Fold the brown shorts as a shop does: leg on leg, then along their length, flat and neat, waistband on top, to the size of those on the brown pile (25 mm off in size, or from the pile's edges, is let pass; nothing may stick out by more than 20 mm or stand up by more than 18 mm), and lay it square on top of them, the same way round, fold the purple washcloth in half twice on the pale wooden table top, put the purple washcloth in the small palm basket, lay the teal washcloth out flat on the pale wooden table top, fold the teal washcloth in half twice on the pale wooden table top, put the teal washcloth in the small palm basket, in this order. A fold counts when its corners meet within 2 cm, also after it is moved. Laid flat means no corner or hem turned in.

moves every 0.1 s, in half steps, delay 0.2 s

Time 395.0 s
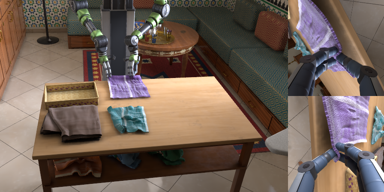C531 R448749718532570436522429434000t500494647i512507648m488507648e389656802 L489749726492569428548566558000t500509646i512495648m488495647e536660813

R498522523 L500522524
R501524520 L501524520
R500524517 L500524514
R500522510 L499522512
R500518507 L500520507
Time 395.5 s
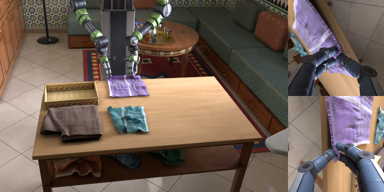C531 R448752724532570436522429434000t500494647i512507648m488507648e386655801 L489752732493569428548566558000t500509646i512495648m488495647e538659813

R500512503
hold
hold
hold
Rt500512495m500492497
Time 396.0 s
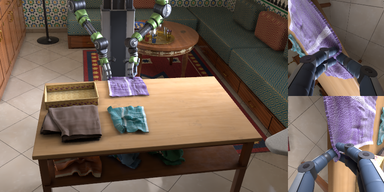C531 R448756726532570436522429434000t500494647i512507648m488507648e385655800 L489756734492569428548566558000t500509646i512495648m488495647e538660812

Rt500505497i500497498m500498498 Lt500497498i500503497m500500499
Rt500492498i500507499m500508499 Lt500507499i500491498m500490500
Rt500483499i500515499m500515499 Lt500514500i500484499m500484500
Rt500482499i500516499m500516499 Lt500516500i500482499m500483500
Ri500512500 Lt500511500i500487500m500489500
Rt500495500i500505500m500505500 Lt500504500i500494500
Rt500499500 Lm500499500
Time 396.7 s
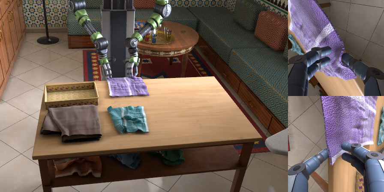C531 R448756726532570436522429434020t500481646i512518647m488518647e385655800 L489756734492569428548566558020t500520646i512483647m488482647e538660812

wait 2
R495492514t500493500i500508500m500507500 L500494514t500508500i500493500m500493500
R489482526 L502482528
R486476534 L504476537m500493500
R487474532i500503500 L502472536501502498500
R491470523499490509500 L504470525504508491500
